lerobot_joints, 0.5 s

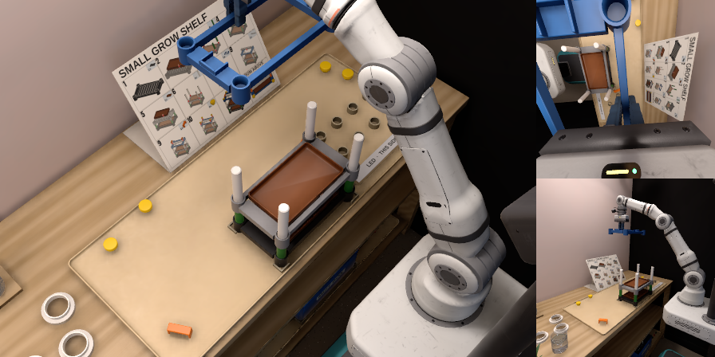R joints -4 29 43 0 108 93, 628 44 518, 0 0 -100, 100 3 0, 11. Torso joints 481. Base. Camera -27 625 1286, 39 -40 -83, -71 -70 0
{"j1.pos": -4.4, "j2.pos": 29.1, "j3.pos": 43.0, "j4.pos": 0.1, "j5.pos": 107.7, "j6.pos": 92.7, "grip.pos": 10, "t1.pos": 480.5, "forward.pos": 0.0, "left.pos": 0.0, "turn_left.pos": 0.0}

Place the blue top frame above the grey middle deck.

{"j1.pos": -4.9, "j2.pos": 14.3, "j3.pos": 68.0, "j4.pos": 0.1, "j5.pos": 97.8, "j6.pos": 93.2, "grip.pos": 0, "t1.pos": 480.5, "forward.pos": 0.0, "left.pos": 0.0, "turn_left.pos": 0.0}
